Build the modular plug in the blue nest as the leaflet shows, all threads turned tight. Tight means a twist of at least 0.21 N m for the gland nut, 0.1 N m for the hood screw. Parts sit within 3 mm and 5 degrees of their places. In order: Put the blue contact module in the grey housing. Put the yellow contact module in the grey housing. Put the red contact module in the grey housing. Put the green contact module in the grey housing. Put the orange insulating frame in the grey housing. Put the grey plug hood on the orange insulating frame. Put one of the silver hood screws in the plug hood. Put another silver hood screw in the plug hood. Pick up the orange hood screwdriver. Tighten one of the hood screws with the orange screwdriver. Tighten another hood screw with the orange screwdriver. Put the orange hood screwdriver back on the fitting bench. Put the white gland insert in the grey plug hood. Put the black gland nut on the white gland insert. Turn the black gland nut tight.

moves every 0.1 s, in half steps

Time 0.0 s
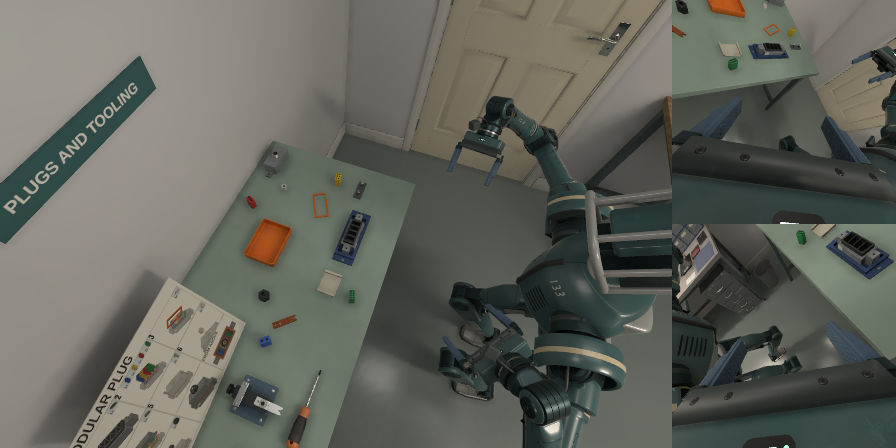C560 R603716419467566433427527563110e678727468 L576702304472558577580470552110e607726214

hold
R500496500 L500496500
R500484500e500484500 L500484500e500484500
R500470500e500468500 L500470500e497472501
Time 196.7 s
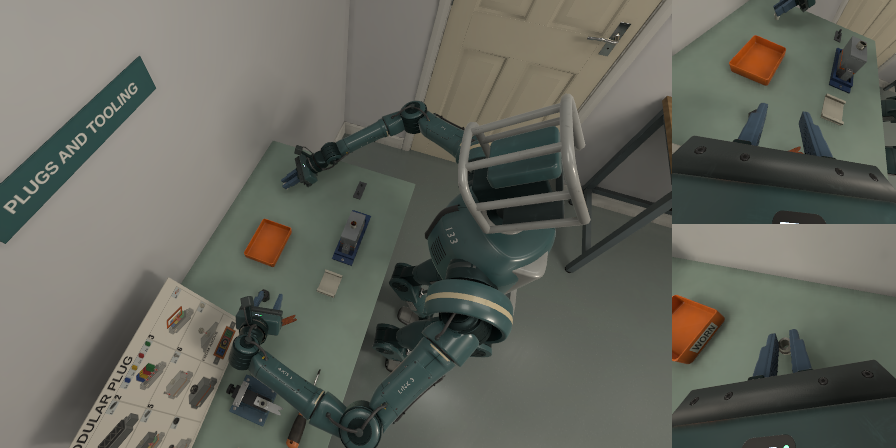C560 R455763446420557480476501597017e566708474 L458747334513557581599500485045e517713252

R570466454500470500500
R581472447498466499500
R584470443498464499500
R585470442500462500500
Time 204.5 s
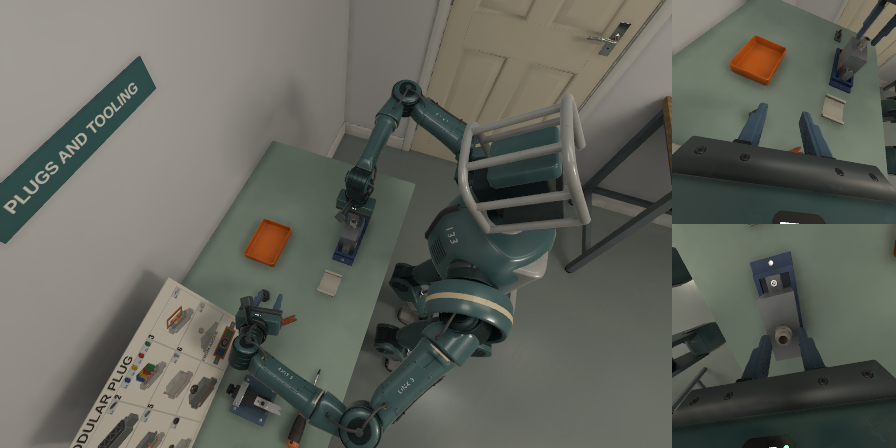C560 R517749397501600499407501535036e552679462 L458747334513557581599500485045e517712253

hold
hold
hold
R501502498
hold
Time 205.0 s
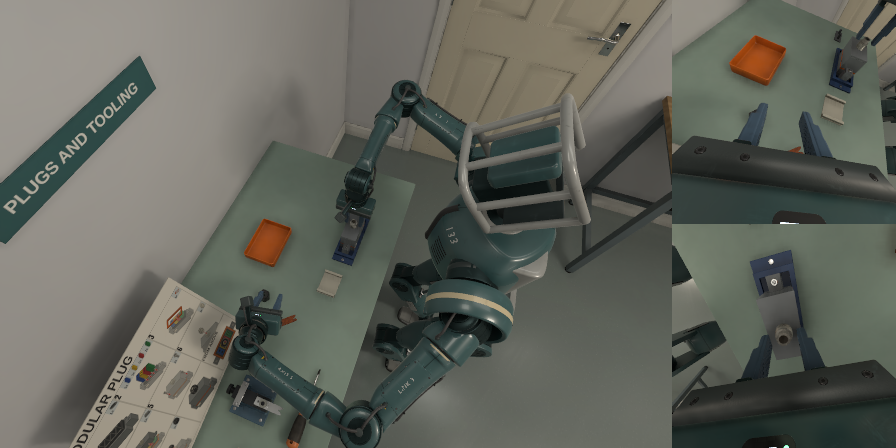C560 R517749397501600499407501536036e552679462 L458747334513557581599500485045e517712253

hold
hold
R500500500500500500464
hold
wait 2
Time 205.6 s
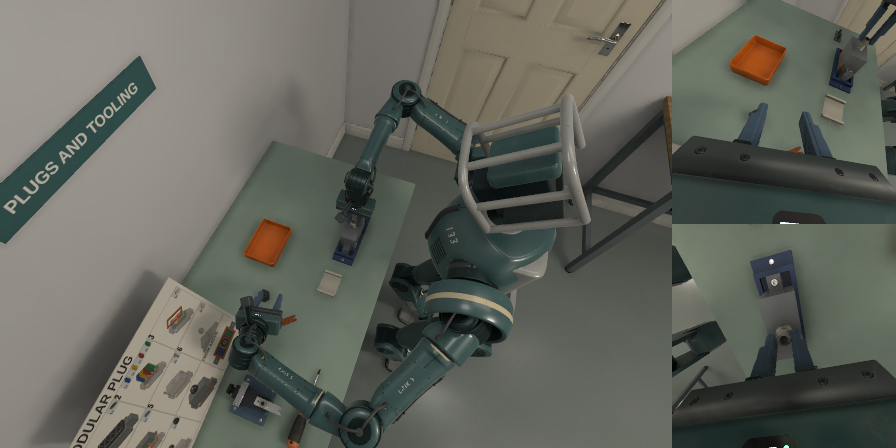C560 R517749397501600499407501536018e552680462 L458747334513557581599500485045e517712253

hold
hold
R500506500
R502514501
R501524503
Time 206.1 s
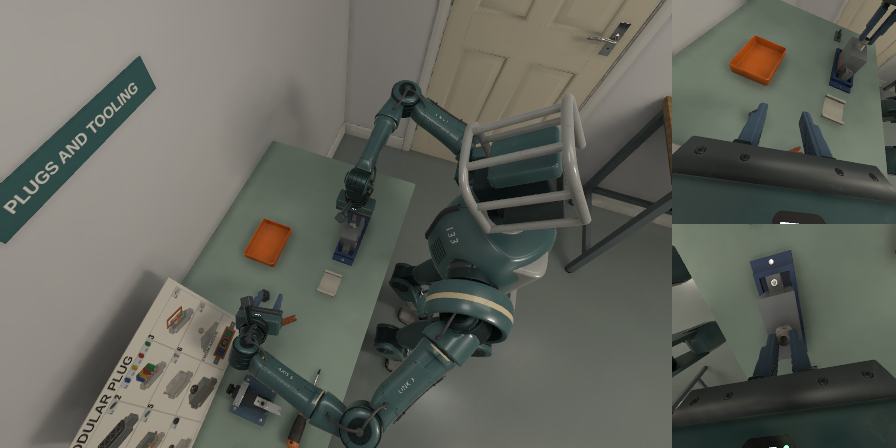C560 R517749397501600499407501535017e552680462 L458747334513557581599500485045e517712253

R501536503
R501540503
R501540503
R501528503
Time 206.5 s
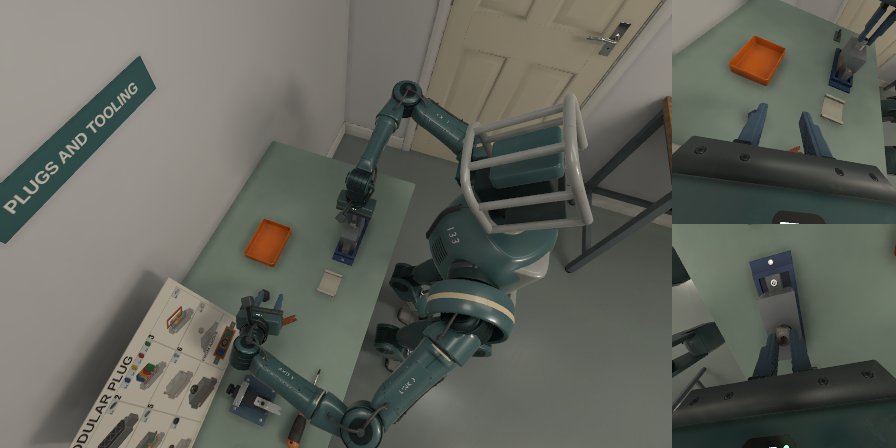C560 R517750397500600499406500535017e552680462 L458747334512557581599500485045e517712253

R502510501
R502502501
R502500501
hold
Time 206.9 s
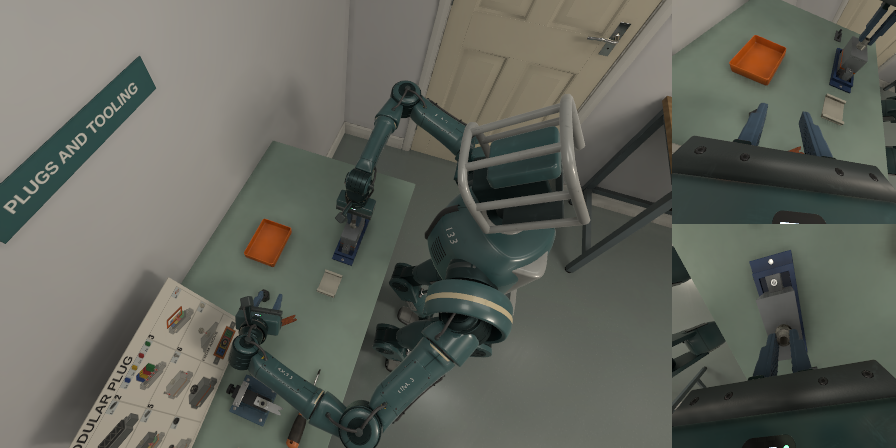C560 R517750397500600499406501535017e552680462 L458748334513557581599500485045e517713253

hold
hold
R500500500500500500513 L500500500500500500510
hold
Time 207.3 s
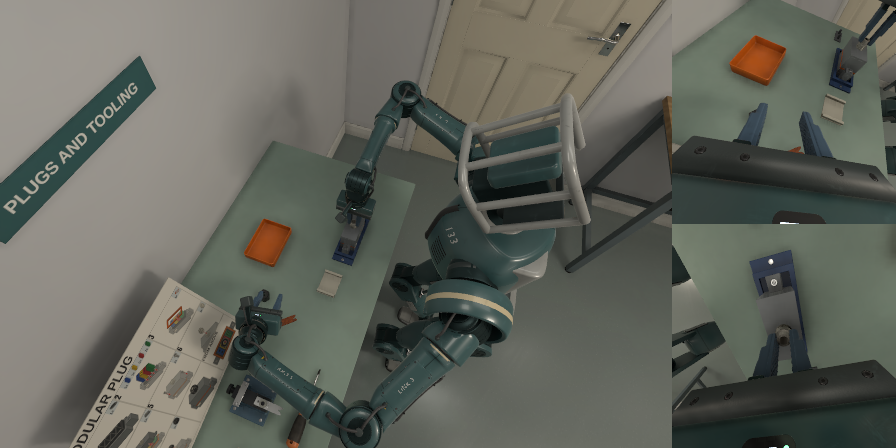C560 R517750397500600499406501535021e552680462 L458747334513557581599500485050e517712253

hold
hold
R499486504 L499500502496498501500
R496462507497502501500 L496496505487496500500
